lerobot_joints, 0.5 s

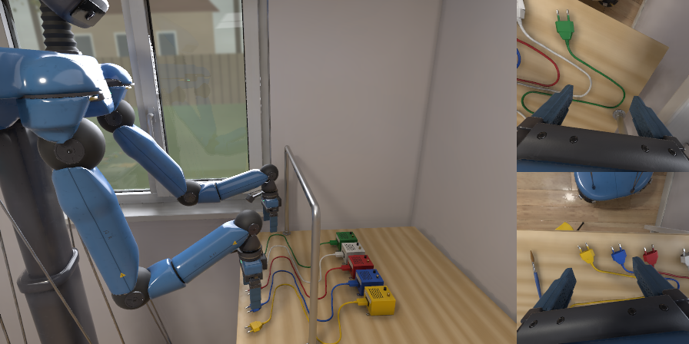R joints -11 3 111 0 -114 11, 439 -149 980, 0 0 -100, 0 100 0, 94. L joints 2 28 76 0 -104 -2, 604 238 980, 0 0 -100, 0 100 0, 94. Torso joints 803. Base. Camera 304 -870 1595, 21 92 -32, 97 -24 -3
{"right_j1.pos": -10.7, "right_j2.pos": 3.3, "right_j3.pos": 111.2, "right_j4.pos": 0.0, "right_j5.pos": -114.5, "right_j6.pos": 10.7, "right_grip.pos": 100, "left_j1.pos": 2.5, "left_j2.pos": 28.2, "left_j3.pos": 75.6, "left_j4.pos": 0.0, "left_j5.pos": -103.9, "left_j6.pos": -2.5, "left_grip.pos": 100, "t1.pos": 802.9, "forward.pos": 0.0, "left.pos": 0.0, "turn_left.pos": 0.0}

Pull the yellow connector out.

{"right_j1.pos": -10.6, "right_j2.pos": 3.7, "right_j3.pos": 110.5, "right_j4.pos": 0.1, "right_j5.pos": -114.3, "right_j6.pos": 10.6, "right_grip.pos": 100, "left_j1.pos": 2.4, "left_j2.pos": 28.8, "left_j3.pos": 74.4, "left_j4.pos": 0.0, "left_j5.pos": -103.4, "left_j6.pos": -2.5, "left_grip.pos": 100, "t1.pos": 802.9, "forward.pos": 10.7, "left.pos": -0.9, "turn_left.pos": 2.0}
